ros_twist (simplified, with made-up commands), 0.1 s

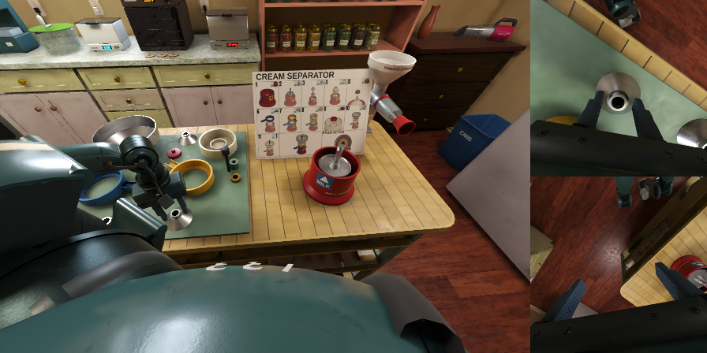R 344 -234 363, 0 0 -100, 0 100 0, 110. L 224 410 44, -3 -5 -100, -82 57 0, 45. Base. Head 31 48. Camera 97 40 526, 58 34 -74, 51 -86 0

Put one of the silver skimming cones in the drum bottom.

right_twist: {linear: {x: 0.000, y: 0.000, z: 0.000}, angular: {x: 0.00, y: 0.00, z: 0.00}}
right_gripper: {position: 0.110}
left_twist: {linear: {x: 0.000, y: 0.000, z: 0.000}, angular: {x: 0.00, y: 0.00, z: 0.00}}
left_gripper: {position: 0.005}
cmd_vel: {linear: {x: 0.000, y: 0.000}, angular: {z: 0.00}}
head: {pan: 0.00, tilt: 0.00}
